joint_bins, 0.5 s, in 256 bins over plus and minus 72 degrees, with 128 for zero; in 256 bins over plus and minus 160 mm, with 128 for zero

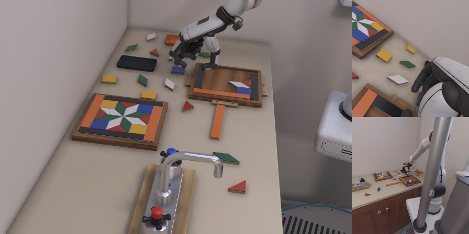R joints -4 7 120 18 20 -35, 615 88 51, 0 0 -100, 97 26 0, 26, tips 24 33 154, 23 100 156, 9 62 106, -14 57 94, -31 56 84. Torso joints 495. Base. Camera 167 1438 768, 29 -79 -54, -92 -39 7

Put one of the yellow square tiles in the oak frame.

110 143 106 90 132 177 50 128 128 128 128 128 128 128 128 128 128 128 128 128 128 128 128 128 128 128
